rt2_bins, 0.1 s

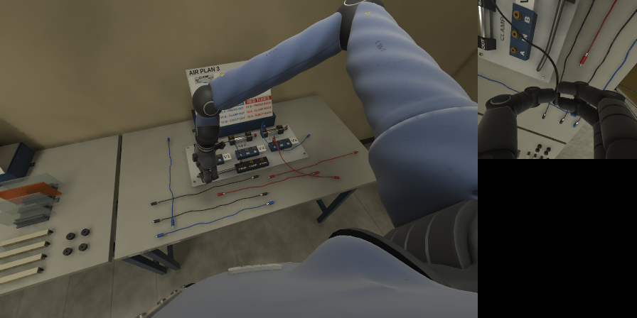R 596 -8 129, 6 18 -98, -95 -29 -11, 3, tips 0 -15 159, 15 9 159, -15 12 161. Base. Head -16 53. Camera 129 -26 828, 57 -17 -80, -28 -96 0

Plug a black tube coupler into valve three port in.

0 131 118 131 136 128 100 255 128 129 127 128 128 128 128 128 128 128 128 128 128 128
